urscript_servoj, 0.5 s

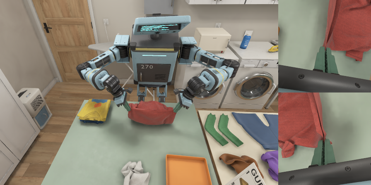R joints 97 46 -73 102 96 -78 -37, 500 -154 179, 4 42 -91, 100 1 4, 3. L joints 109 45 -90 103 102 -69 -35, 497 139 180, 4 -41 -91, -100 0 -4, 2. Torso joints 465. Base. Camera 1199 -29 869, -78 -6 -62, -7 100 -1
servoj([1.6885, 0.7976, -1.2702, 1.7820, 1.6714, -1.3687, -0.6384]) # right
rq_move(248) # right
servoj([1.9105, 0.7913, -1.5651, 1.7918, 1.7847, -1.2011, -0.6176]) # left
rq_move(250) # left
set_torso([0.465])
set_base([0.000, 0.000, 0.0000])

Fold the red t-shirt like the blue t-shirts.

servoj([1.6334, 0.6803, -1.3258, 1.5652, 1.5121, -1.2877, -0.7584]) # right
rq_move(245) # right
servoj([1.8464, 0.6653, -1.6358, 1.5706, 1.6635, -1.1185, -0.7172]) # left
rq_move(254) # left
